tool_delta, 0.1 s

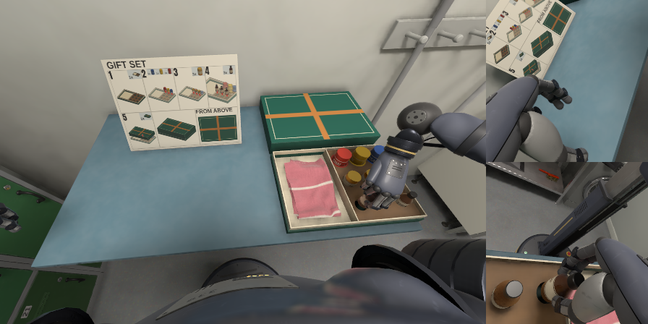R 362 469 209, 0 100 0, -42 0 -91, 26, tips 15 26 124, 24 66 125, 7 67 125, -10 42 56, -22 42 51. L -471 351 66, 0 100 0, -58 0 -82, 65, tips 15 -7 125, 24 -87 126, 6 -87 125, -10 -40 66, -21 -39 59. Base. Head -10 55. Camera 556, 0 82 57, 100 0 0

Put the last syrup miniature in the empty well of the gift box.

R500499509499500500485t501520494i498490497m499489496r500500500l500500500 L500500500500500500501t500500500i500500500m500500500r500500500l500500500 B500500500
